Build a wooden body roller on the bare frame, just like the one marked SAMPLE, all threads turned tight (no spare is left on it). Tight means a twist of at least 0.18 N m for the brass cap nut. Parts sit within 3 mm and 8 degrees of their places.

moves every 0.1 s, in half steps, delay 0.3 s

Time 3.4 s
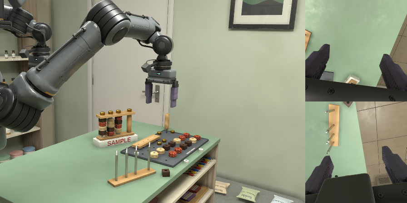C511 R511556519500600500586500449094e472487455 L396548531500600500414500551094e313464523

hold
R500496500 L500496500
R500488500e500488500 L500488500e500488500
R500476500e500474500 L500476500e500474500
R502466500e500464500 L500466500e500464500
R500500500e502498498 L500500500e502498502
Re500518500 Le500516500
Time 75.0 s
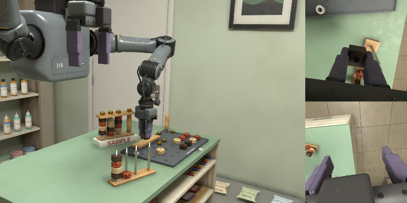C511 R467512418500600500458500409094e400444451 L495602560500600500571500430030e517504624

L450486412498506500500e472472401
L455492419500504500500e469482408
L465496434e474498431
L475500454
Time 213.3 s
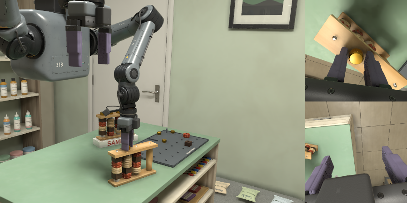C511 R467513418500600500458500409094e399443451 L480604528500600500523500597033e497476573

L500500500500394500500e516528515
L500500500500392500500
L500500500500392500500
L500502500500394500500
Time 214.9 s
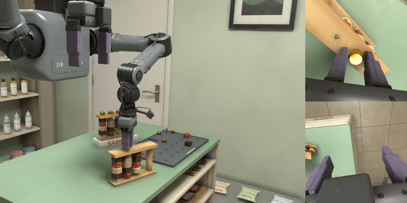C511 R467512418500600500458500409094e399443451 L480604528500600500489500401033e510503587

L500500500500394500500e500496500
L500500500500394500500e500494500
L500498498500394500500e500500500
L500500500500394500500e500498500
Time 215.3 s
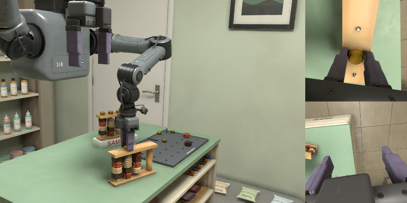C511 R467513418500600500458500409094e399443451 L480604528500600500566500424033e510506588

L500500500500394500500
L500500500500418500500
L498502502500462500500e500506500
L500500500500490500500
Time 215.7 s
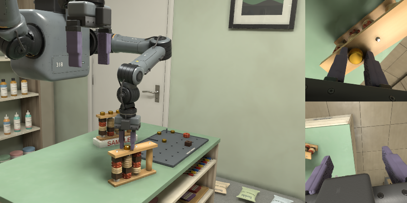C511 R467513418500600500458500409094e399443451 L480604528500600500600500496033e510505588

hold
L500500500500502500467
hold
hold
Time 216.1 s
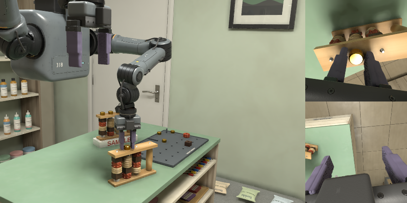C511 R467513418500600500458500409094e399444451 L480604528500600500594500534033e510507588

L500500500
hold
hold
L500500500500508500500
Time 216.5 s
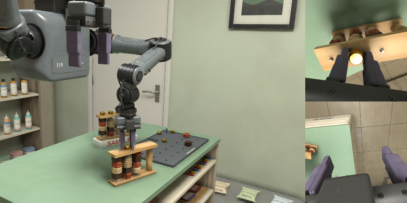C511 R467513418500600500458500409094e399443451 L480604528500600500594500533025e510507588

L500500500500524500500
L500500500500548500500
L500500500500576500500
L500500500500592500500e500474488
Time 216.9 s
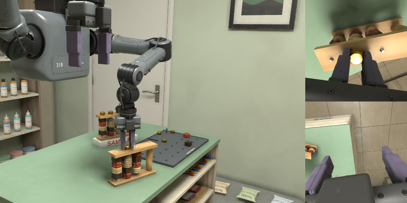C511 R467513418500600500458500409094e399443451 L480604528500600500595500531024e510507588

L500500500500598500500
L500500500500598500500
L502500500500598500500e492472487
L502500500500598500500
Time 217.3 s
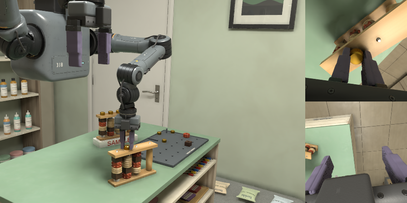C511 R467513418500600500458500409094e399443451 L480604528500600500598500478024e510503587

L502500500500598500500
L502500500500598498500e490470484
L502500500500598498500
L502500500500598500500
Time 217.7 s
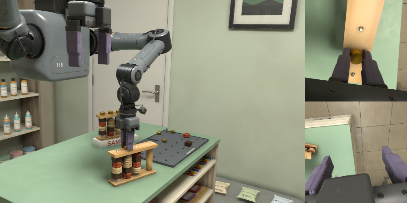C511 R467513418500600500458500409094e399444451 L480604528500600500556500417024e509497585

L502500500500598500500e488470486
L500500500500598500500
L500500500500598500500
L500500498500598500500e484470484
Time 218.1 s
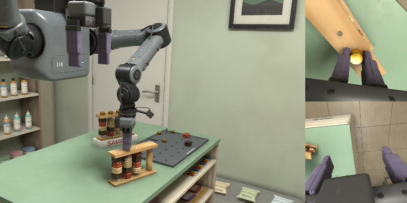C511 R467513418500600500458500409094e399443451 L480604528500600500484500401024e507491582

L502500498500596500500
L500500498498582500500
L500502500498556500500
L500502500500538500500
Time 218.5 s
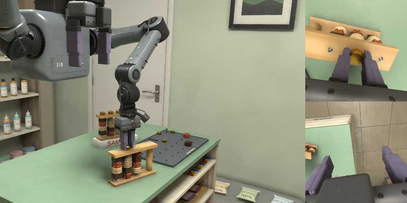C511 R467513418500600500458500409094e399443451 L480604528499600500421500439024e503485578

L500504498500532500500e490490488
L500504498500528500500
L500504500500522500500
L500504500500518498500
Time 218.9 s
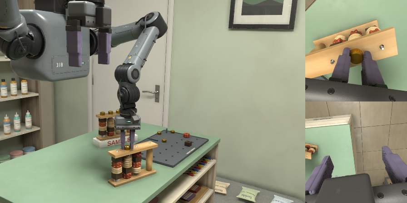C511 R467513418500600500458500409094e399443451 L480604528499600500402500482024e501481576

L500504500498518498500e502504500
L500504498498520500500
L500504498500520500500e506514503
L500504498500514500500
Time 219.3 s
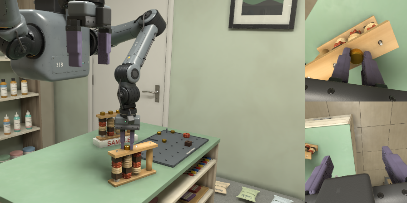C511 R467513418500600500458500409094e399443451 L480604528500600501400500500025e500479575

L500504500500506500500
hold
hold
L500504500500508500500
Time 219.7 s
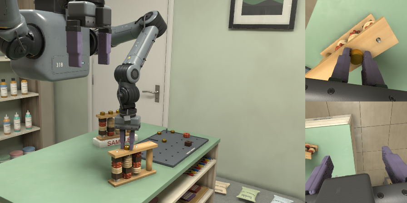C511 R467513418500600500458500409094e399443451 L480604528500600500401500513025e501481576

L500504500500516500500
L500504500500518500500
L502504502500518500500
L502504502500518500500
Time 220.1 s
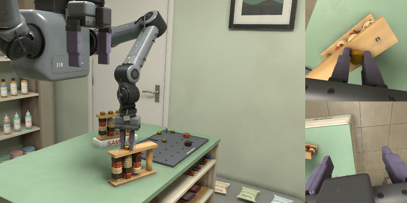C511 R467513418500600500458500409094e399443451 L480604528500600500401500516025e501481576

L502504502500516500500
L502502500500510500500
hold
hold
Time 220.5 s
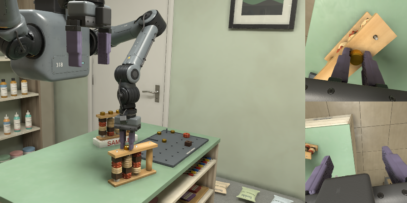C511 R467513418500600500458500409094e399443451 L480604528499600500405500530025e500480575

L502502500500508498500
L502502500500516498500e504506503
L502502500500518500500
L502502500500518500500e507510505
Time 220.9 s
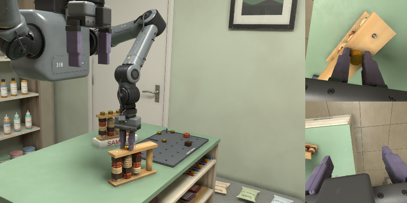C511 R467513418500600500458500409094e399443451 L480604528499600500406499534025e500479575

L502502500500518500500
L500502500500516500500
L502502500500510500500
hold
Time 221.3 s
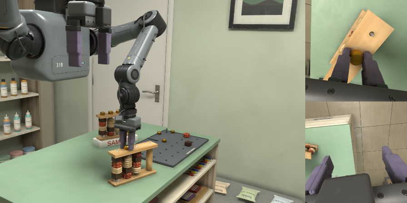C511 R467513418500600500458500409094e399443451 L480604528500600500410500544025e501481576

hold
L502502502500516498500
L502502502500532498500e500502500
L500502500500536500500e507510507
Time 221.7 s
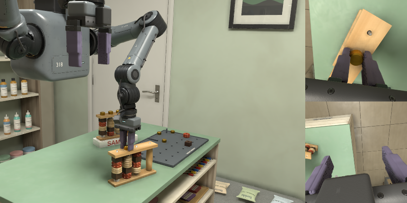C511 R467513418500600500458500409094e399443451 L480604528499600500415499553025e501480576

L500502500500536500500
L500502500500536500500
L500502500500534500500
L500502500500522500500
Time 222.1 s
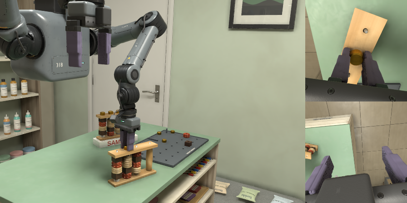C511 R467513418500600500458500409094e399444451 L480604528500600500426500568025e501481576

hold
hold
L500502500500516500500e507510505
L500502500500532500500e511518508
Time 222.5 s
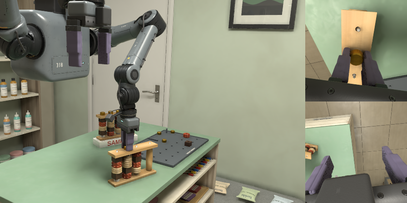C511 R467513418500600500458500409094e399444451 L480605528500600500444500583025e500480575

L500502500500536500500
L500502498500538500500
L500502498500538500500
L500502500500534500500e500500500
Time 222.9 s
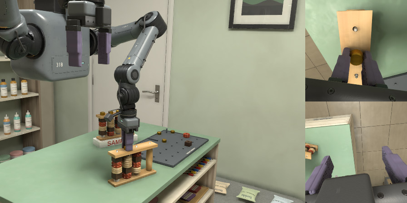C511 R467513418500600500458500409094e399443451 L480605528500600500454500589025e501482576

L500502500500522500500
hold
hold
L500502500500546500500
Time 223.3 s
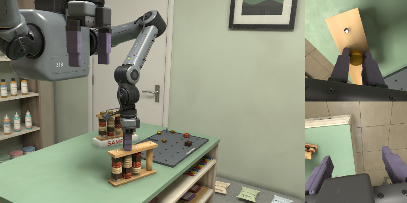C511 R467513418500600500458500409094e399443451 L480605528500600500480500598026e500481575

L500502500500588500500
L498502500500582500500
L498502500500560502500
L500502500502534500500
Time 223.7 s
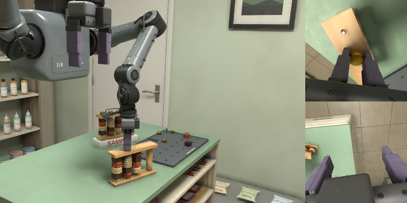C511 R467513418500600500458500409094e399443451 L480605528500600500498500600025e500480574

hold
hold
L500500500
hold
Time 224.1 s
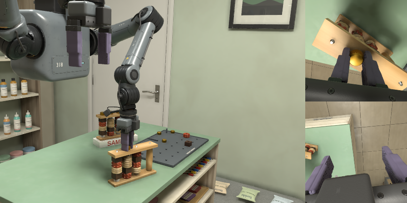C511 R467513418500600500458500409094e399443451 L480605528500600500543500590025e497476572

hold
hold
L500500500500500500511
hold
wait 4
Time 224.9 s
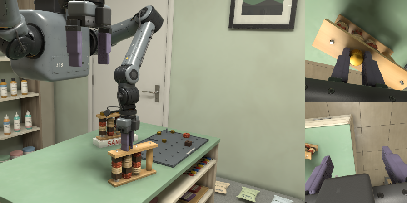C511 R467513418500600500458500409094e399443451 L480605528500600500543500590032e496476572

L500476502500496500500
L501452506500492500500
L509460520500482500500
L512480530500470500500
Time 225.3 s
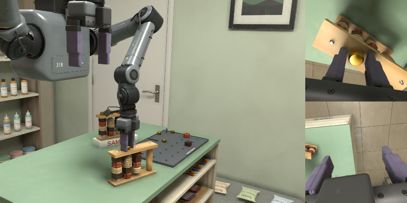C511 R467513418500600500458500409094e399443451 L480605528500600500543500590036e496476572

L511492534500464500500
L513500536500464500500
L513506536500464500500
L513508534500464500500
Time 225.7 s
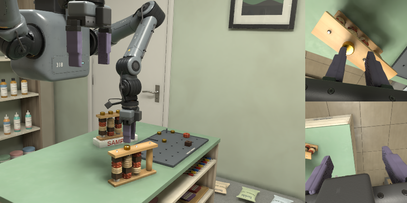C511 R467513418500600500458500409094e399443451 L482597533500600500527500596036e498471578

L511508534500464500500e525520536
L513508536500466500500e531528547
L513508536500466500500e533536551
L513508534500464500500e531536553
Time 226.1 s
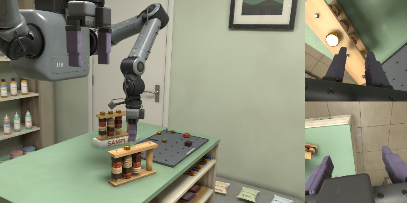C511 R467513418500600500458500409094e399443451 L484598541500600500499500600036e503472586

L511508534500464500500e527538552
L513508534500464500500e524538556
L513508534500464500500e520538556
L513508536500464500500e515538551
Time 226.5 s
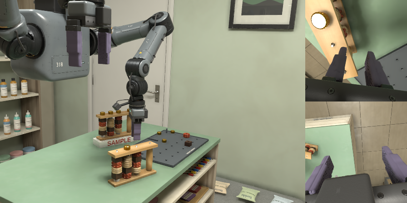C511 R467513418500600500458500409094e399443451 L487600549500600500471500596036e510479597

L513508536500466500500e511526548
L513508534500466500500
L511508534500464500500
L511508534500464500500
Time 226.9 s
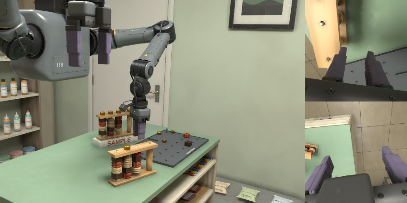C511 R467513418500600500458500409094e399443451 L490602557500600500446500584036e515487609

L513508534500464500500e503524547
L513508534500464500500e502532553
L511508536502464500500e501524549
L513508536500466500500e498510544
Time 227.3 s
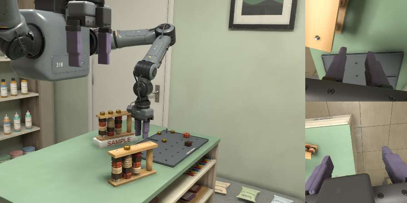C511 R467513418500600500458500409094e399443451 L493603564500600500425500566036e516490619

L513508534500466500500e496508540
L513508534500464500500e494510538
L513508534500464500500
L513508536500464500500
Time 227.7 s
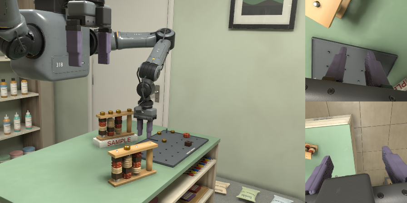C511 R467513418500600500458500409094e399443451 L496605572500600500410500543036e516495630

L513508536500464500500
L511508534500464500500e490516543
L511508534500466500500e487522549
L513508534500466500500e487522545
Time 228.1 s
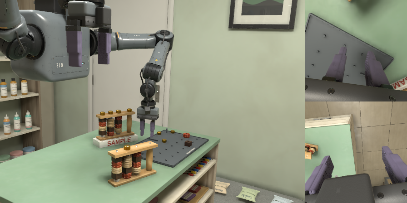C511 R467513418500600500458500409094e399444451 L499607580500600500401500516036e515497639

L513508536502464500500
L513508534500464500500
L513508534500464498500
L513508536500464498500
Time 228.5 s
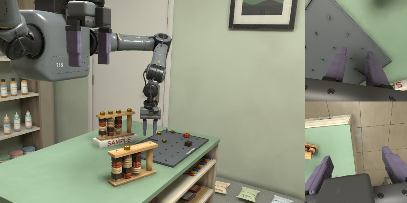C511 R467513418500600500458500409094e399444451 L501608587500600500400500492036e512501649

L513508534500464500500
L513508534500464500500
L513506534500466500500
L511506536500466500500
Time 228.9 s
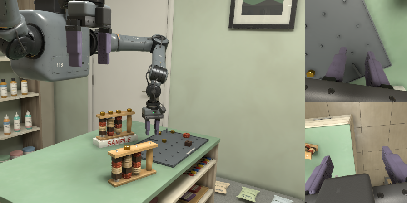C511 R467513418500600500458500409094e399443451 L504610596500600500408500461036e508503658

L513508534500464500500
L513508534500464500500
L513508534500464500500
L513508536500464500500e482496524
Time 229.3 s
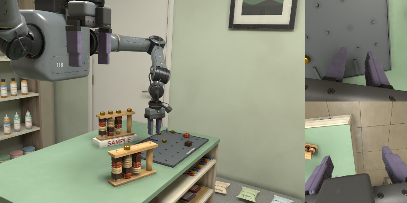C511 R467513418500600500458500409094e399443451 L507612604500600500422500438036e504504666

L511508534500466500500e482496524
L513508534500466500500e481504521
L513508536500464500500e476510527
L513506536500464500500e474514526
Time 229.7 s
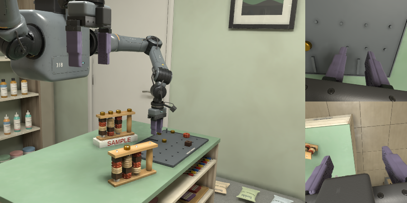C511 R467513418500600500458500409094e399444451 L510614611500600500442500419036e499505672

L511508536502464500500e478510525
L513508534500464500500
L513508534500464500500
L513508534500464500500
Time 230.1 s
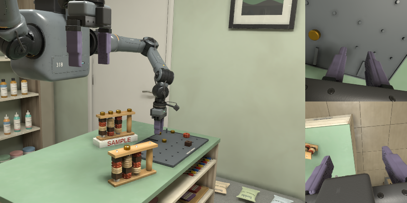C511 R467512418500600500458500409094e399443451 L513615619500600500467500406036e494506678

L513508534500466500500
L511508536500466500500
L513510536500464500500
L513510534500464500500
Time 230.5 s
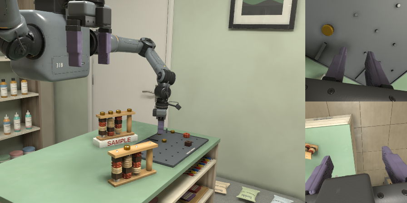C511 R467513418500600500458500409094e399444451 L516617627500600500494499400036e490507682

L513510534500464498500
L513512534502466498500
L511516534502466500500
L510518530500468500500
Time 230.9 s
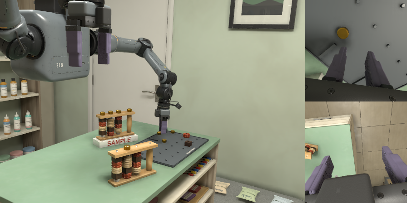C511 R467513418500600500458500409094e399444451 L519619635500600499522499402036e486508686

L505512519500482500500
hold
L500500498500500500500
hold
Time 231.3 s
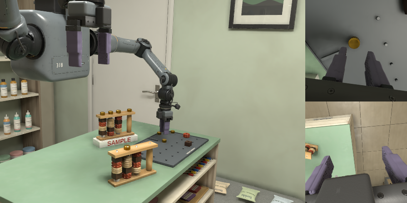C511 R467513418500600500458500409094e399444451 L521623642500600500545500411036e484508687

L500502500
L503512507500494500500
L504520511500488500500
L503514508
hold
